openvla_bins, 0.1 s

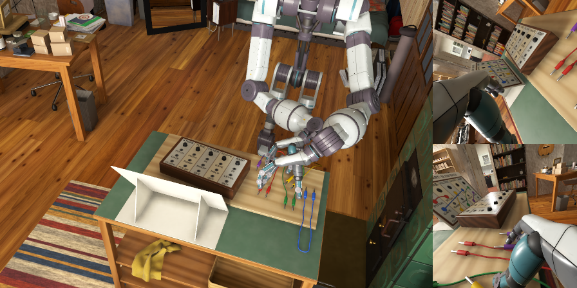R 283 106 1744, -30 96 1, -92 -29 27, 50, tips 21 11 153, 21 107 155, 8 54 93. L 237 167 1408, -22 95 21, 93 27 -25, 119, tips 21 14 152, 30 -130 154, 6 -130 154. Base. Camera 2044, 4 -75 -66

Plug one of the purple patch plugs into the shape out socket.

132 129 127 128 128 128 105 128 128 128 128 128 128 128 128 128 128 128 128 128 128 128 255 128 128 128 128 128 128 128 128 128 128 128 128
